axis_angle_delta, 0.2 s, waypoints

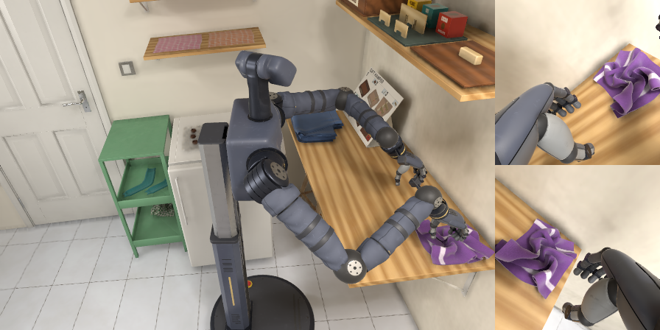R 639 -172 160, 0 0 -100, 98 22 0, 50, tips 15 17 124, 21 80 125, 4 82 125, -12 81 122, -27 83 109. L 586 50 202, 0 0 -100, -100 -9 0, 60, tips 15 -9 124, 21 -84 126, 4 -84 125, -12 -84 122, -28 -87 109. Base. Camera 110 -1043 1103, -9 80 -59, 100 6 -7

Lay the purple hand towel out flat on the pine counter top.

right position: 1.7 0.7 -2.9; rotation: -0.01 -0.10 -1.00 1.7; gripper: 5.1; thumb: 0.0 -0.4 0.0; index: 0.0 0.0 0.0; middle: 0.0 -0.2 0.0; ring: 0.0 0.0 0.0
left position: 0.0 0.0 0.0; gripper: 6.1; thumb: 0.0 0.0 0.0; middle: 0.0 0.0 0.0; ring: 0.0 0.0 0.0
base: 0.0 0.0 0.0
